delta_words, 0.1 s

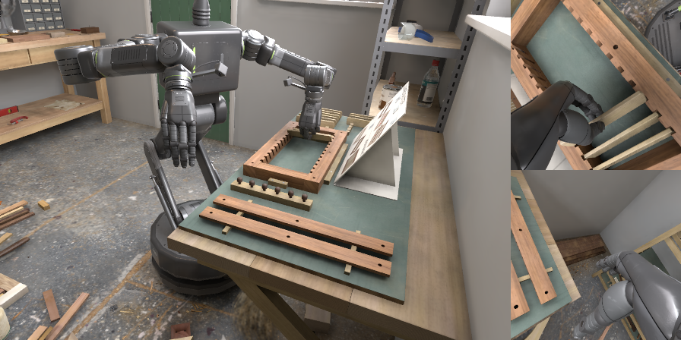R -140 347 735, 0 100 0, 20 0 -98, 96, tips 15 -12 123, 21 106 124, 4 106 125, -13 107 122, -28 104 102. L 227 480 1219, 29 82 49, 34 -56 75, 0, tips 15 -40 124, 23 -55 126, 6 -55 125, -10 -43 56, -22 -42 51. Base. Camera 1333, 2 47 88, 100 -5 0

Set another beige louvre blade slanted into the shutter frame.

R right 0 L right 1 down 4 away 3 tipaway 1 ccw 1 tipleft 1 close 1t506461476i496523488m498521487r500500501l500500500
